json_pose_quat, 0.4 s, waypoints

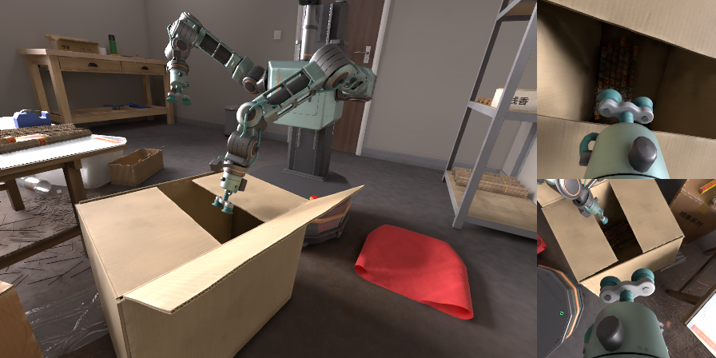R 550 -245 656, 39 36 -85, 85 -49 18, 40. L 675 36 396, 35 -11 -93, -29 -96 1, 40. Camera 1178 449 751, -82 -44 -37, -49 87 5
{"right": {"position": [0.550, -0.245, 0.656], "rotation": [0.056, -0.821, -0.500, -0.271], "gripper": 0.040}, "left": {"position": [0.675, 0.036, 0.396], "rotation": [0.031, 0.972, -0.142, 0.185], "gripper": 0.040}}

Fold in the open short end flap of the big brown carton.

{"left": {"position": [0.639, 0.045, 0.383], "rotation": [0.028, 0.972, -0.141, 0.187]}}
